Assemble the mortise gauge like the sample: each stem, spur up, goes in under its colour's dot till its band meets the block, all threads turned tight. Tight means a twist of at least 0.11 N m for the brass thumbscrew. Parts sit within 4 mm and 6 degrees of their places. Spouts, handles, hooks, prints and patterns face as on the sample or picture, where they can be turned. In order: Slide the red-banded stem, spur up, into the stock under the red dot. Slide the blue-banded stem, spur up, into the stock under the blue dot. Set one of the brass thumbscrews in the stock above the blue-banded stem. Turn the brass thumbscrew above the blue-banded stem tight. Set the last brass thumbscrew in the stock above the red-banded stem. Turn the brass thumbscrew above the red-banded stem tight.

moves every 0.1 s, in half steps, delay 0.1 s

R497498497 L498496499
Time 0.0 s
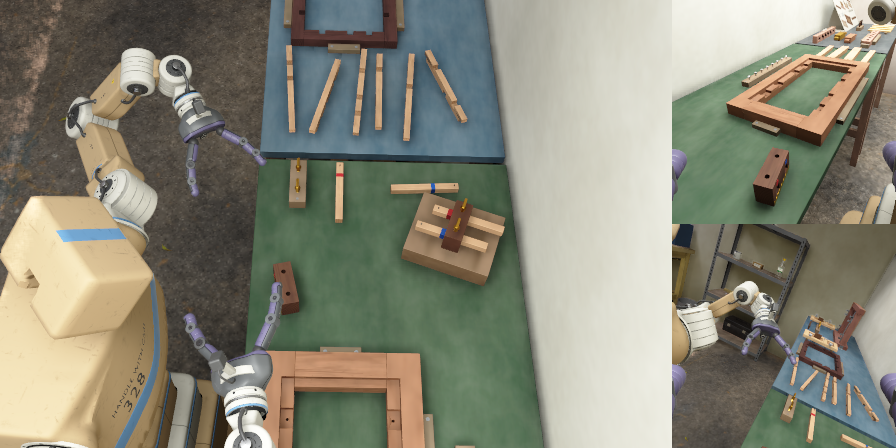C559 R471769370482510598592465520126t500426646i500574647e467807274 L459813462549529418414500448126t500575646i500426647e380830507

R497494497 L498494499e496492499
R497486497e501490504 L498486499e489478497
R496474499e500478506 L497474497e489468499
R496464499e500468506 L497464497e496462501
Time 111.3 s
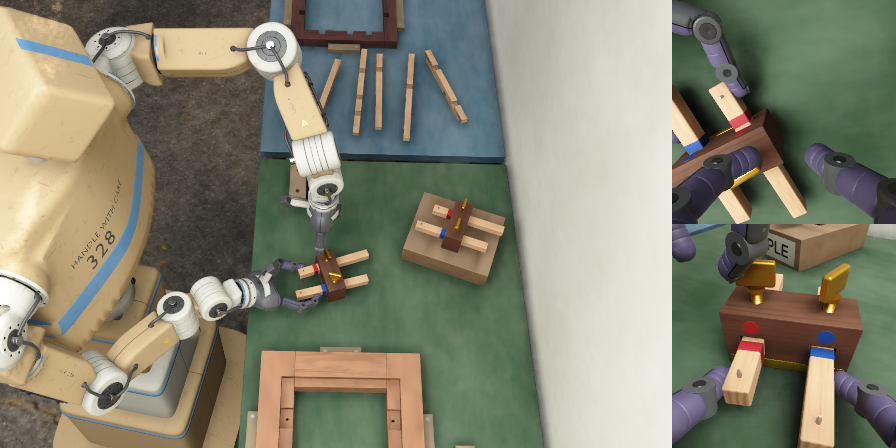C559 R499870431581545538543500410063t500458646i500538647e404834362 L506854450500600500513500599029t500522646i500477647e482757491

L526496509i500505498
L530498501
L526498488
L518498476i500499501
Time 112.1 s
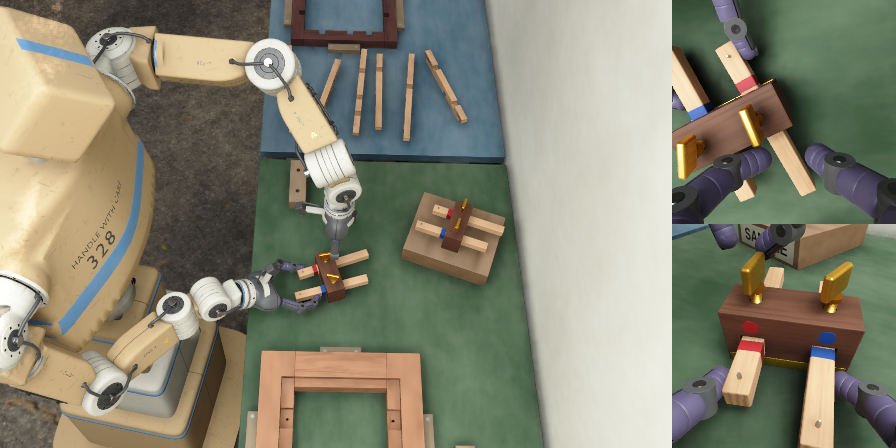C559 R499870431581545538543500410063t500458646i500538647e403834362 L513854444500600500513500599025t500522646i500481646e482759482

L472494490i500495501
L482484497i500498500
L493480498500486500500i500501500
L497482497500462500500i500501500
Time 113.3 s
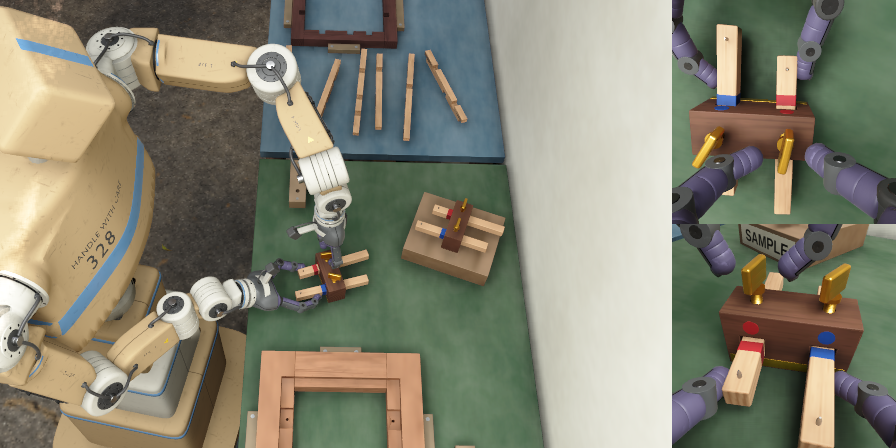C559 R499870431581545538543500410063t500458646i500538647e403834362 L509855442500600500461500592028t500522646i500478647e482762483

L498496499500500500500
L498498499500502500500t500495500i500505500
L496502499500508500500e500496494
L494504500500520500500t500495500i500505500
L496502499500540500500t500495500i500505500
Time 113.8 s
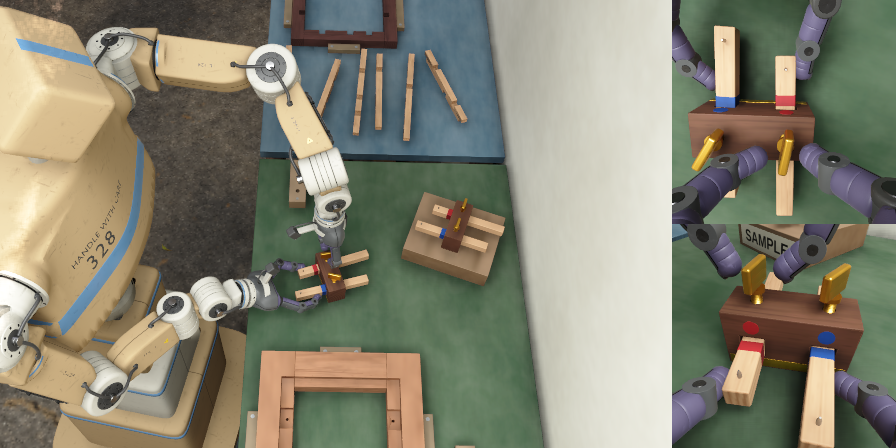C559 R499870431581545538543500410063t500458646i500538647e403834362 L509855442500600500465500594019t500518646i500482647e482762482

L496498499500564500500t500495500i500505500
L498496499500592500500t500495500i500505500
L498496501500612500500t500495500i500505500
L498498501500620500500t500497500i500505500
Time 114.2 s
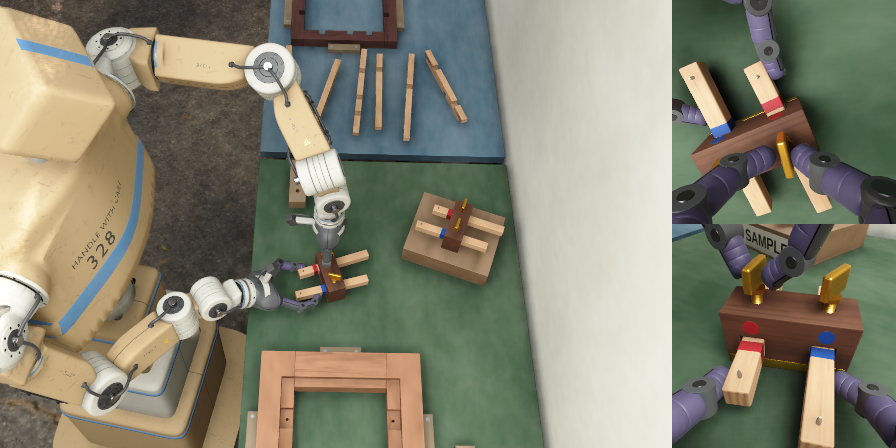C559 R499870431581545538543500410063t500458646i500538647e403835362 L509856442500600500517500599008t500512646i500488647e482760481

L496498499500622500500t500500499i500506500
L496498499500622500500t500496498i500506497e498494494
L498498499500622500500t500491496i500511494e502506499
L498498501500622500500t500486495i500515492e502508501
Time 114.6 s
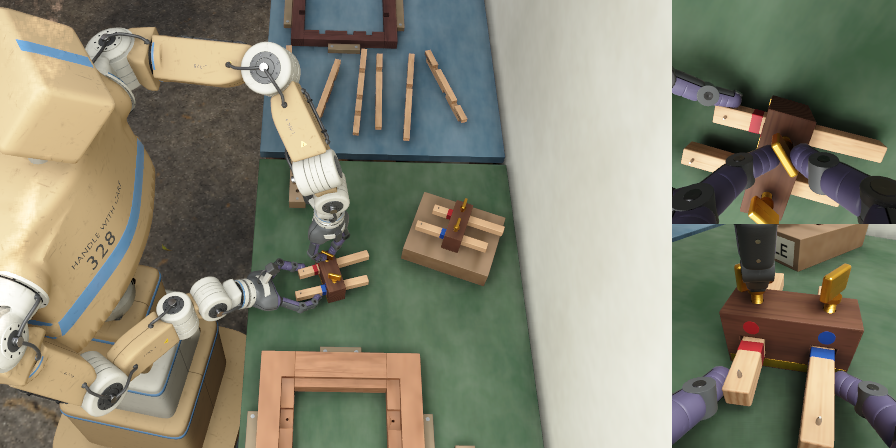C559 R499870431581545538543500410063t500458646i500538647e403835362 L509856442500600500592500539004t500511646i500490646e481757480

L498496501500614500500t500488495
L496498499500596500500e502502499
L498496499499580498500
L498496501500572500500i500516493e499502498
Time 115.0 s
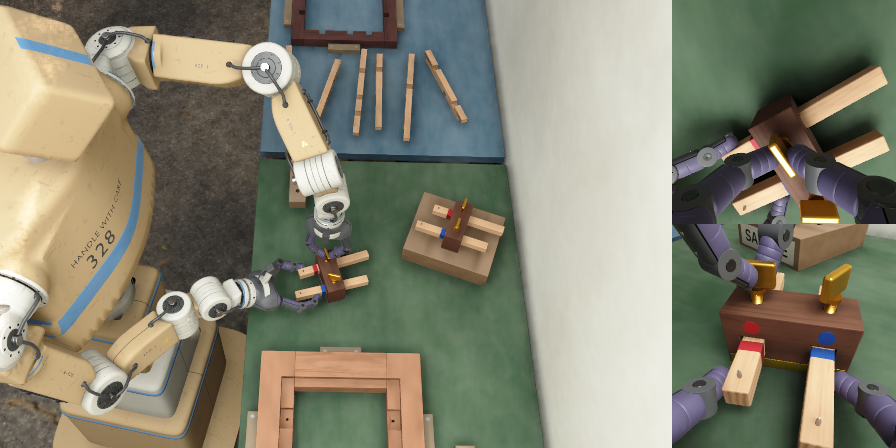C559 R499870431581545538542500409063t500458646i500538646e403834362 L509856442500600500595500469004t500510646i500490646e481757480

L496496499500560500500
L496496499500534500500
hold
L496498501500504500500
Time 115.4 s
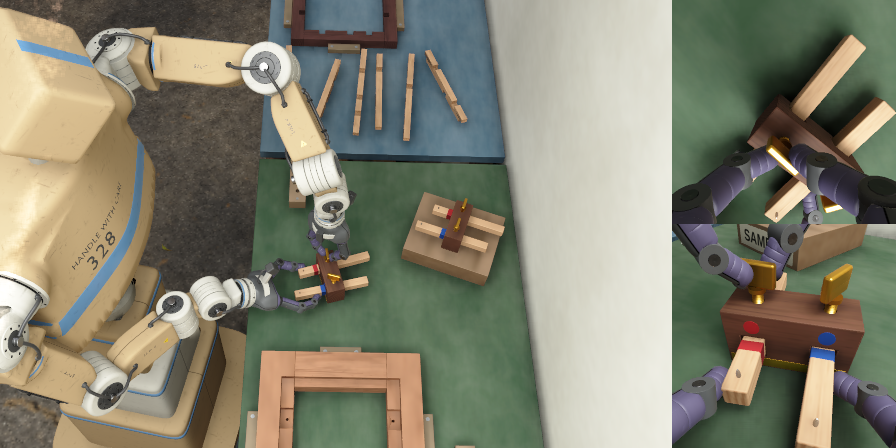C559 R499870431581545537542500409063t500457646i500537646e403835362 L509856442500600500583500445005t500511646i500489647e481756480

hold
hold
Ri500480496
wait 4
Rt500513499i500483497 L496496501502490499500t500490496i500514494
Rt500505500i500493500 L496496499502476499500t500496499i500506498
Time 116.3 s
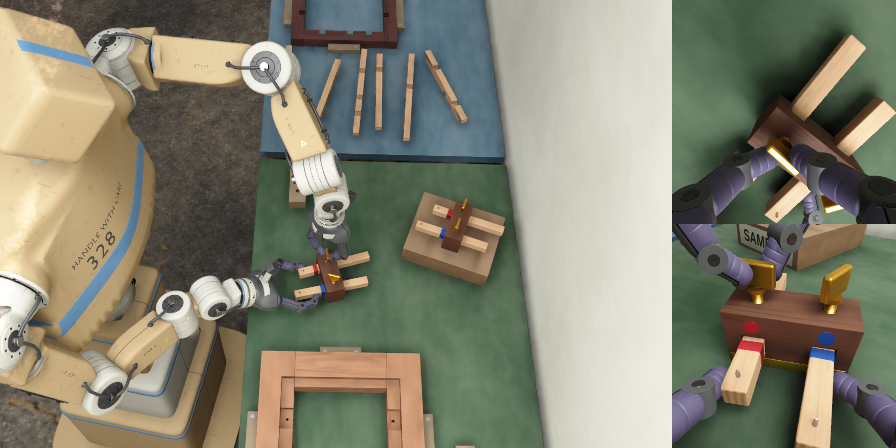C559 R499870431581545537542500409063t500457646i500537646e403835363 L509856442500600500584500445005t500511646i500489647e481756480

Rt500499500i500501500 L498498499500468500500t500501500i500499500
Rt500497500i500503500 L498496499500470500500t500503500i500497500
R498490501t500496500i500504500 L498490501500482500500t500505500i500495500
R498480501t500489500i500514500 L496480499t500511499i500488499
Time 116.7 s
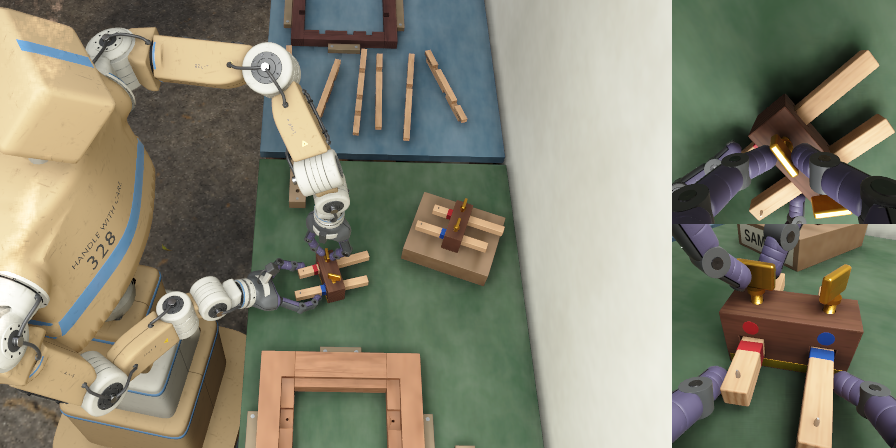C559 R499870431581545538542500409068t500454646i500540646e403835362 L509856442500600500593500464010t500514647i500487647e481758480

R493466498t500493500i500512500 L490464503t500509500i500491500
R488452493t500497500 L483452507t500505500
R478444488t500501500e494500479 L472444511
R469442480i500501500 L463440515500500500500
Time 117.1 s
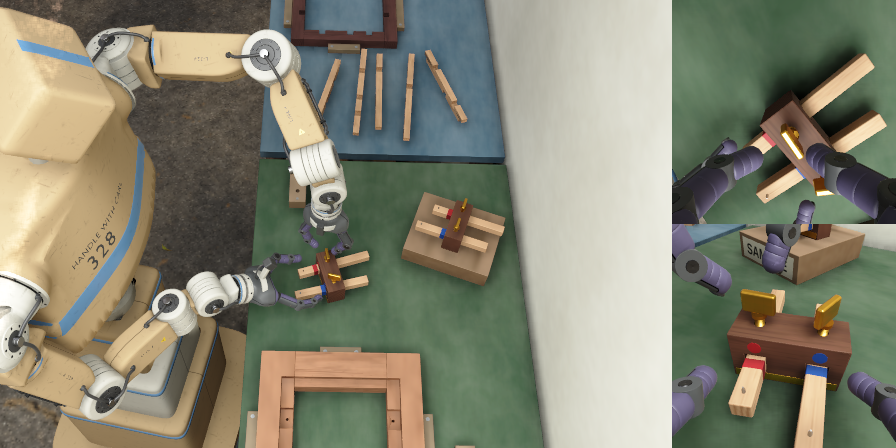C559 R497861430581545538543500410087t500447646i500551646e402835360 L506847443500600500594500465028t500523646i500478647e481751485

R461442476 L460440518
R459446475 L462446518
R467456481 L468458512
R478472488 L480472508
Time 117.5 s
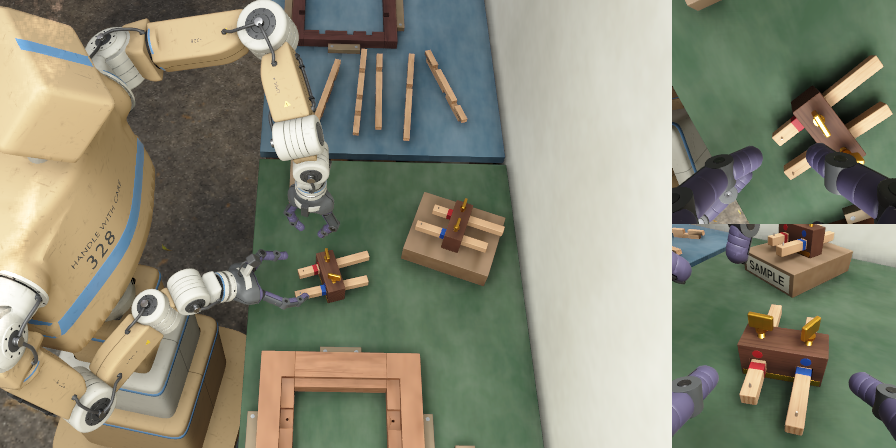C559 R489850425581545538543500410087t500448646i500552646e398836355 L499836447501600500594499465029t500523646i500478647e479743492

R488486493 L489484503
hold
hold
hold
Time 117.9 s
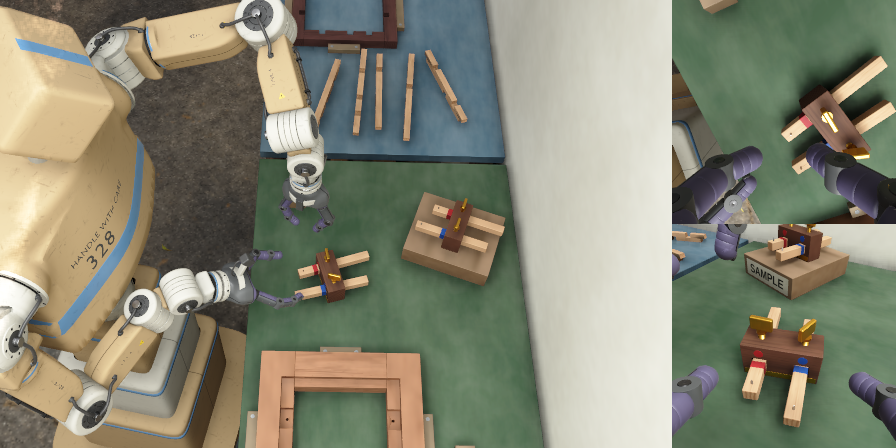C559 R488849424581545538543500410087t500448646i500552646e397837354 L498835447500600500594500465029t500523646i500478647e479742493

hold
hold
hold
hold
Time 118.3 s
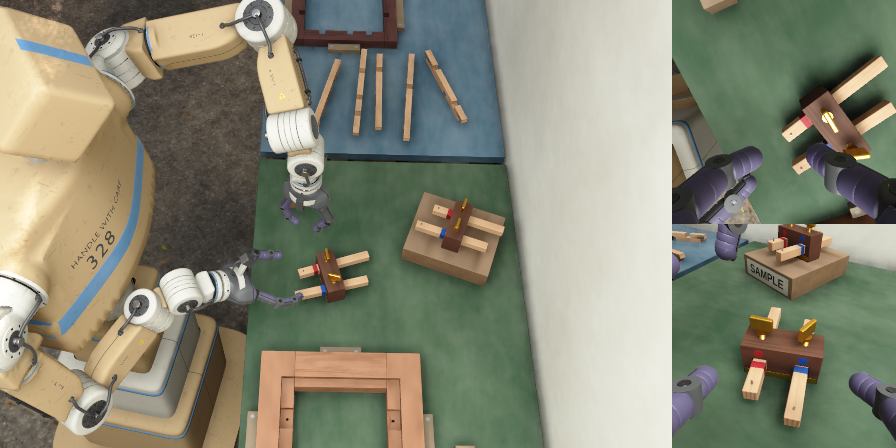C559 R488849424581545538543500410087t500448646i500552646e397837354 L498835447500600500594500465029t500523646i500478647e479742493

hold
hold
hold
hold
